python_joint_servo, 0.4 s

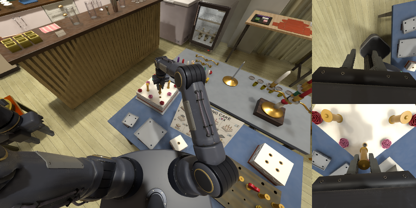R joints -22 68 -17 52 -4 65 2, 626 -48 182, 0 0 -100, 25 -97 0, 24. L joints 78 -21 21 113 -3 69 -21, 199 443 380, 0 0 -100, 58 -81 0, 41. Torso joints 579. Base. Head -1 56. Camera 44 -1 829, 56 -2 -83, -3 -100 0
right.servo_j([-0.387, 1.195, -0.296, 0.912, -0.064, 1.140, 0.035])
right.gripper.move(0.024)
left.servo_j([1.366, -0.363, 0.368, 1.979, -0.056, 1.206, -0.371])
left.gripper.move(0.041)
torso.move(0.579)
base.move(0.000, 0.000, 0.000)
head.move(-0.026, 0.977)

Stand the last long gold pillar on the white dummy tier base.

right.servo_j([-0.363, 1.237, -0.293, 0.910, -0.065, 1.095, 0.028])
right.gripper.move(0.020)
